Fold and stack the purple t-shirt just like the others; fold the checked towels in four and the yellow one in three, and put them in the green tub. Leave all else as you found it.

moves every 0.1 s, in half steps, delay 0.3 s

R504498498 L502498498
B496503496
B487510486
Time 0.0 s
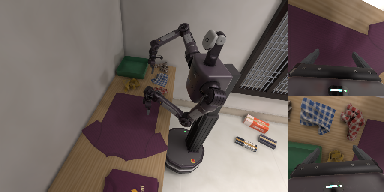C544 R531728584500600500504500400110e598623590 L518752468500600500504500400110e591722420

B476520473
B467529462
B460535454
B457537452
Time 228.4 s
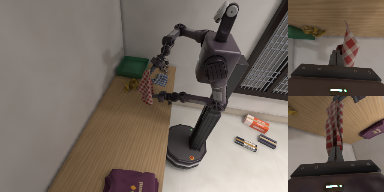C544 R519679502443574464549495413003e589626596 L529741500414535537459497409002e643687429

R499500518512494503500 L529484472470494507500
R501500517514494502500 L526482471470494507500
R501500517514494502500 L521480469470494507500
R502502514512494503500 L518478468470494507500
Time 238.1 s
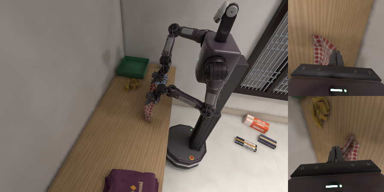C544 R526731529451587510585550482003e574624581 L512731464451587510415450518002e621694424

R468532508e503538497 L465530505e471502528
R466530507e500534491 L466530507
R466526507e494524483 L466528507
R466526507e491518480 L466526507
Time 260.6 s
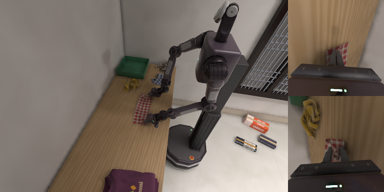C544 R524777540434568530570571492028e581662567 L511779452429569515432428514002e627693434

R525474511
R522472510
R522472510
R522474510
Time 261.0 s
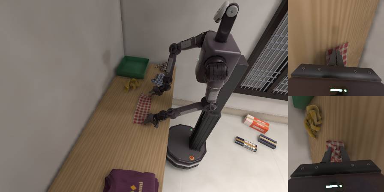C544 R529772542434568530570571492028e581658573 L512779452429569515432428514002e627693434

R522474510
R518476510
R514480507
R511486504
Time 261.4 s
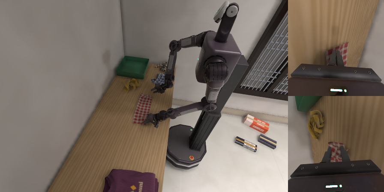C544 R534766544434568530570571492028e581653578 L512779452429569515432428514002e627693434

R507490501501500502500
hold
hold
hold
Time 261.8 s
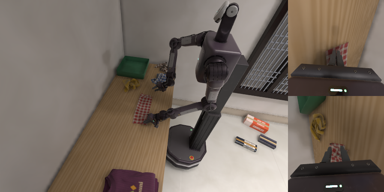C544 R537762546434568530570571492028e581650580 L512779452429569515432428514002e627693434

hold
R498502496499500498497
R495508494496498495491
R490518487492498493500
R485526481490498487481
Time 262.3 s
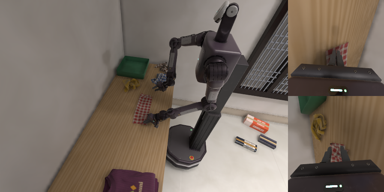C544 R536762546434568530570571492028e581650580 L512779452429569515432428514002e627693434

R482532475486498484500
R482536475486498482478
R489536476485496481500
R493532479486496482500
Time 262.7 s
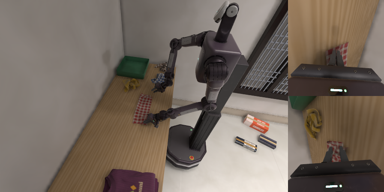C544 R533768542440576523576564488008e583653580 L512779452429569515432428514002e627693434

R494528483488498488500
R496526486492500493500
R500524489495500494500
R500520491498498495500
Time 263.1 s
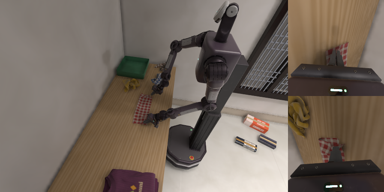C544 R530776537449585514584552483000e584657578 L512779452429569515432428514002e627693434

R501516493498498496500
R500514496497500497500
R499508498
R502502499499500498500
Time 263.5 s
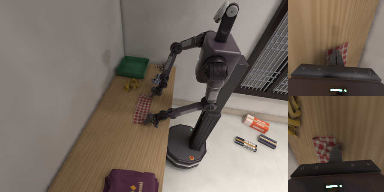C544 R530781535453588511586548483000e584660575 L512779452429569515432428514002e627693434

R502500499
hold
hold
hold
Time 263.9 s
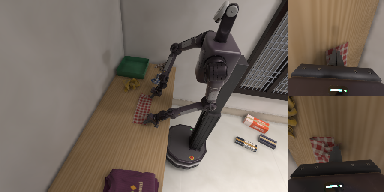C544 R530782535454588510586547482000e584661574 L512779452429569515432428514002e627693434

hold
R502500499
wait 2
R504500505
R507500510
R508500514
R507500515
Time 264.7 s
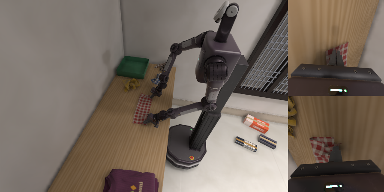C544 R530782536454588510586547482000e584661574 L512779452429569515432428514002e627693434

R507500515
R508502514
R508502514
R508502514
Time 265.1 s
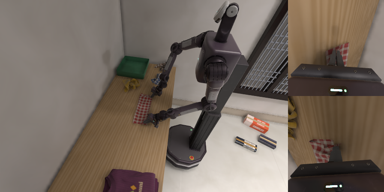C544 R531782539454588510586547482000e585660576 L512779452429569515432428514002e627693434

hold
R504502505
hold
hold
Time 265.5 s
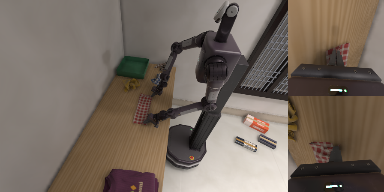C544 R532783541454588510586547482000e586660578 L512779452429569515432428514002e627693434

R503498501 L500496500500500500513
R503496501 L500494500500500500522
R501492502 L502494499
R500488500 L504494500500500500524
R501488497 L504492500
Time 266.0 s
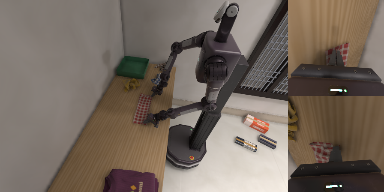C544 R533782541454588510587547482000e586660578 L511779452429569515432428514002e627693434

R501488497 L504492498500500500517
R502488499 L505490498
R504486498500500500510 L509488496500500500503
R505480498500500500507 L515482493
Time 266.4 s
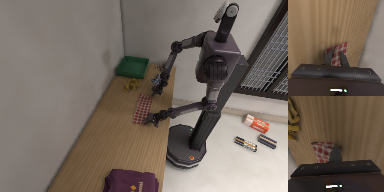C544 R532780541454588510586547482000e586658579 L512777452430570514432428514027e628692434

R506472495500500500510 L520474491e522496477
R507466492 L522468490
R511464491498500501504 L522466490500502500505
R514466487496508502500 L515466495497506497500
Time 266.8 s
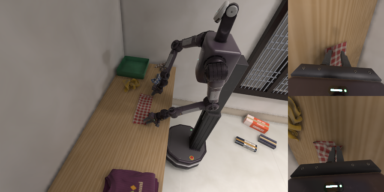C544 R533776541454588510587547482010e587656582 L514773451430570514432428515030e632691432

R514468487494516501515e506490513 L509466500490512492500
R517470479489520500500 L504466505485518487500
R519468474487524501504 L504466509483520486503
R525472467487526499500 L503464512483522486500
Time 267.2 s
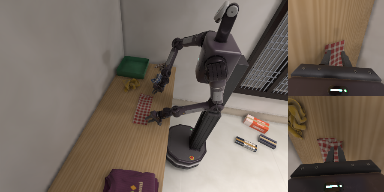C544 R536769538455588510585546475019e588653586 L518766450433572515430431521035e637690429

R525472463487528499505 L505462515483522486500
R527472457487526501500 L506464517483522486500
R526472455487526501504 L506466519482522484504
R525476454487526501500 L506470519482520484500
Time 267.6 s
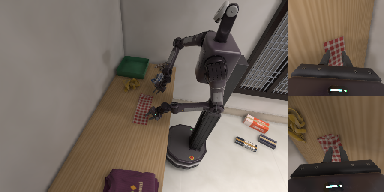C544 R540762532456589510578543454028e592655587 L518758453444581515429443541038e635691425

R526478451487526501504 L506474519485520485500
R524480452487526501500e508528483 L507478516485522485500
R523482453487526501503 L507484516483522486500
R521486453487524499500 L509492516485522485500
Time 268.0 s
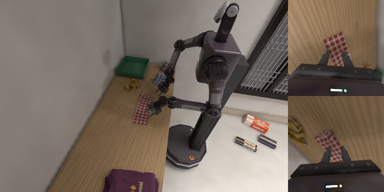C544 R546757522457590510566538436036e595660586 L520752457456589512431458559042e629692420

R519488454487522499500 L510496513488524483503
R517490455489522500500 L510498513491526484500
R517490455489522500500 L509498516493528485500
R514490454487522501500 L512498517496528486500
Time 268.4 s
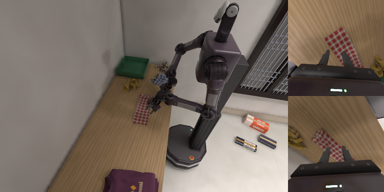C544 R550753511459591508553531421039e598668581 L521749461469595508439474575042e620693418

R514490452487522501503 L513498514496526486500
R515492451488522499500e512530464 L515500513495526485500
R515492450488522499504e510528463 L512500512495528485500
R512492449489522500500e510528463 L514500511495528485500
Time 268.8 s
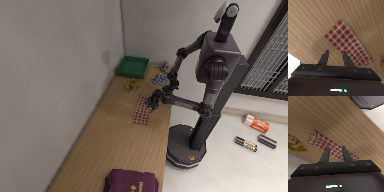C544 R553751501460591507538523410039e602675575 L523749464481598509454483587045e617694423

R511494447489522500500 L514498511495526485500
R511494447487520501500 L516498512495526485500
R509494446487520501500 L516498512493528485500
R509494446487522499500 L516498510494528487500
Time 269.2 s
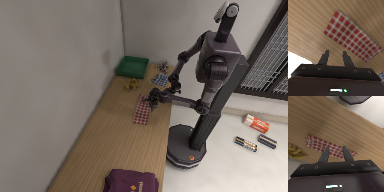C544 R556750490462592506522515404043e605682566 L526749467495600507472492596045e613694430

R509496446487522499503 L516498510496526486500
R508498450489518500500 L515498509496524486500
R505498458492516501500 L514498507495520489500
R505498472494510501500 L511500506497514493500
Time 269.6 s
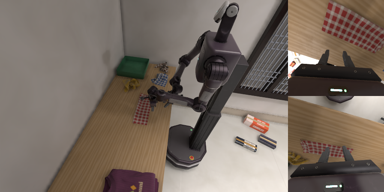C544 R557749477463593503505505400043e605685558 L529749469507600503492497600045e609694434

R503498483496506500500 L508498503498508496500
R503498492 L504498500499504498500
hold
hold
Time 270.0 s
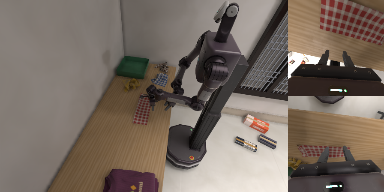C544 R558749471463593502497500400046e605686553 L531749470513599499503500600045e607694436

hold
B503500498
B511500493
B521500486
B532499480
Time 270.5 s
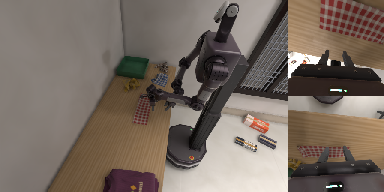C544 R558749470463593501496500400046e605686553 L531749470514599499504500600045e606694436

B540499476
B545499473
L499500503 B545499471
B543499473
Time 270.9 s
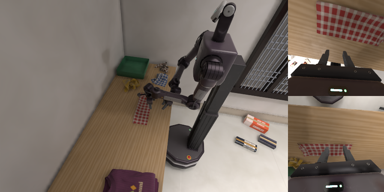C544 R548749476462593503492500400046e596686558 L521749478513599499509500600045e591694441

B537499476
B530499481
B520499487
B509500494
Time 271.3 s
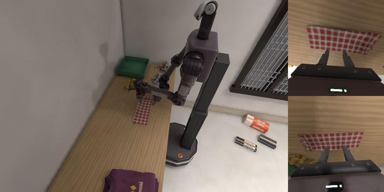C544 R527749490463593506483500401046e585686566 L501750493514599497517500599045e570694450

hold
hold
hold
hold
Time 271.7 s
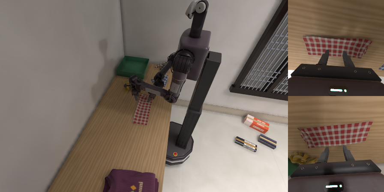C544 R521749495464593507480500402046e582686569 L495749500513599497521500598045e565694453

hold
hold
hold
hold
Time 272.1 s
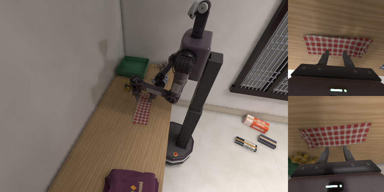C544 R522749495463593508480500402046e582686568 L496749499513599497520500598045e564694453

hold
hold
R500506500e500508500 L500506500e497506502
R500522500e500522500 L500522500e497522502
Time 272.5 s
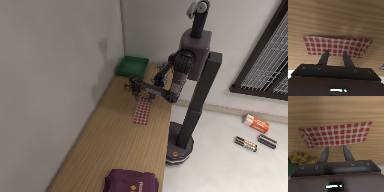C544 R522749495463593507480500402046e582686568 L495749499513599497520500598045e564694453

R503538501e500536500 L502536499e496536501
R503546501e496540501 L503546501e496542501
R503548501e496540501 L503548501e496542501
R502544499e499540498 L502544499e496540501
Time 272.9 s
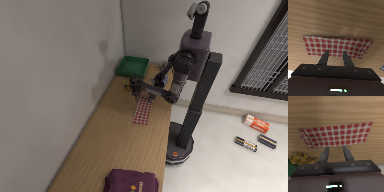C544 R521753495463593507480500402046e581691568 L495753499513599497520500598045e564698453

R502540499e500540500 L502540499e496540501
R502530499e503542498 L503530501e498540504
R501516502e506534498 L503516501e499530506
R503504501 Le498512504
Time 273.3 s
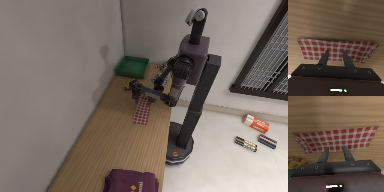C544 R521763495463593508480500402046e581700568 L495764499513599497520500598045e564707453

hold
hold
hold
R500502500 L501502502
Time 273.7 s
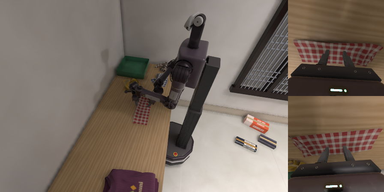C544 R522766495463593507480500402046e582704568 L495767499513599497520500598045e564711453

R501508502 L503506501
R499516503 L504514499
R498522504 L506522501
R497528502 L507530503
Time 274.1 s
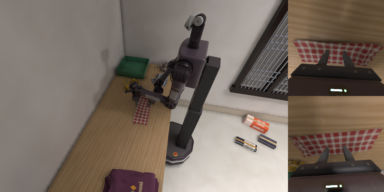C544 R521767495463593507480500402046e581704568 L495767500513599497520500598045e564711453

R495534503 L507534503
R496536505 L508536504
R496534505 L508536504
R498530504 L507530503
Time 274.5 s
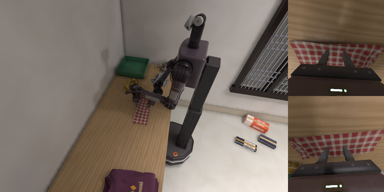C544 R520773496463593508480500402046e578702569 L496773500513599497520500598045e563711452

R499526503500502500500 L506524501
R499516503 L504516502
R500508500 L503510501
R500504500
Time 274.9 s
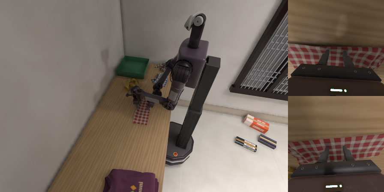C544 R519780496463593508480500402046e576702568 L497781501513599497520500598045e562711450

hold
hold
hold
hold
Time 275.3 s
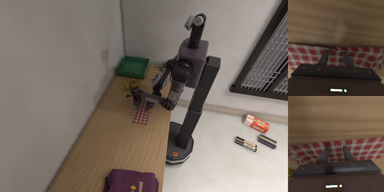C544 R519782497464593508479500402046e576702568 L498782501513599497520500598045e561711450

R500502500 L502502499
R498504501 L503504501
R498506501
R500506500500500500490 L502502499500500500490
R501508502500500500490 L502502499500500500490
R501506502500500500490 L502502499500500500490
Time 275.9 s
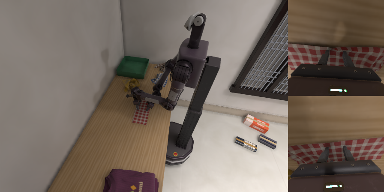C544 R519783497463593508479500402046e576701568 L498783501513599497520500598045e561711450

R501506502500500500490
R504506502500500500490 L502502499
R504506502 L502504499500500500493
hold
